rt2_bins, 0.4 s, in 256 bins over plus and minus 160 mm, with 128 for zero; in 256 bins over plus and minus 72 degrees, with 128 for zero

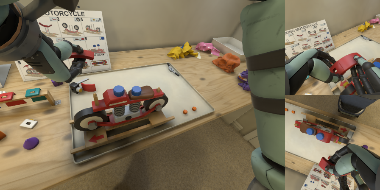R 499 -27 304, 84 -48 -26, -23 13 -97, 4, tips 13 31 104, 17 47 105, 4 47 105. L 517 28 292, -26 -52 -81, -97 16 20, 30, tips 15 -18 106, 21 -60 106, 3 -61 105. Base. Head -25 31. Camera 238 -38 451, 58 -37 -73, -41 -90 13

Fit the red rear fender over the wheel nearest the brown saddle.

0 128 128 128 128 128 128 231 128 116 132 128 135 130 128 134 130 128 128 128 128 128 128 208 128 128 128 128 128 128 128 128 128 128 128 128 128 128
